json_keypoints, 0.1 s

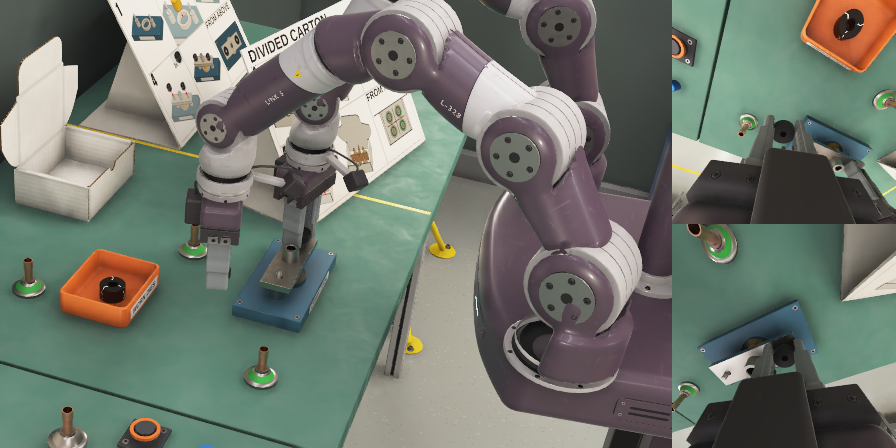R 406 -175 66, 1 -1 -100, -38 -93 0, 29. L 487 22 111, 0 1 -100, 15 -99 -1, 28. Base. Camera 275 1213 948, 5 -85 -52, -98 -13 12
{"right": {"points": [405.2, -174.0, 186.3, 415.0, -152.0, 66.2, 396.7, -197.2, 66.3]}, "left": {"points": [487.5, 20.7, 230.9, 490.7, -1.9, 110.7, 483.3, 45.8, 111.2]}, "base": [0.0, 0.0, 0.000]}

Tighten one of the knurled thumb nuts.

{"right": {"points": [403.2, -172.4, 185.3, 410.2, -166.3, 65.2, 394.7, -179.0, 65.3]}, "left": {"points": [487.3, 21.5, 231.2, 489.6, 3.4, 111.0, 483.7, 41.7, 111.4]}, "base": [0.0, 0.1, 0.000]}
